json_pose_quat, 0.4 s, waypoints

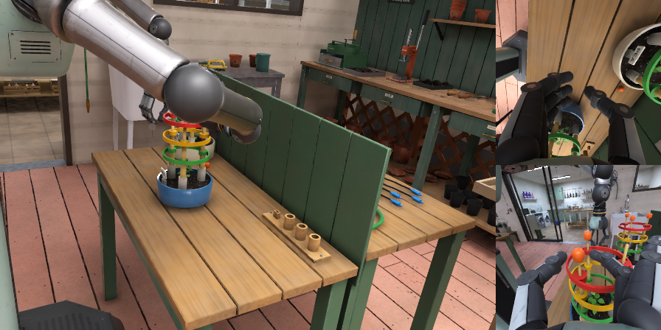R 439 -56 1055, -26 97 0, 97 26 0, 34, tips 0 -27 145, 23 100 131, 0 25 146, -23 102 130. L 449 279 924, -3 1 -100, 97 23 -3, 17, tips 0 18 145, 23 -17 146, 0 -17 147, -23 -17 146. Base. Camera -14 -1138 1363, 49 79 -38, 87 -49 10
{"right": {"position": [0.439, -0.056, 1.055], "rotation": [0.561, -0.430, -0.562, -0.430], "gripper": 0.034, "thumb": [0.000, -0.027, 0.145], "index": [0.023, 0.100, 0.131], "middle": [0.000, 0.025, 0.146], "ring": [-0.023, 0.102, 0.130]}, "left": {"position": [0.449, 0.279, 0.924], "rotation": [0.015, -0.620, -0.784, 0.006], "gripper": 0.017, "thumb": [0.000, 0.018, 0.145], "index": [0.023, -0.017, 0.146], "middle": [0.000, -0.017, 0.147], "ring": [-0.023, -0.017, 0.146]}, "base": [0.000, 0.000, 0.000]}

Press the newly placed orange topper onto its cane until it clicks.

{"right": {"position": [0.453, -0.105, 1.081], "gripper": 0.035, "index": [0.023, 0.103, 0.128], "ring": [-0.023, 0.102, 0.129]}, "left": {"position": [0.449, 0.278, 0.924], "gripper": 0.018, "middle": [0.000, -0.016, 0.147], "ring": [-0.023, -0.016, 0.146]}}
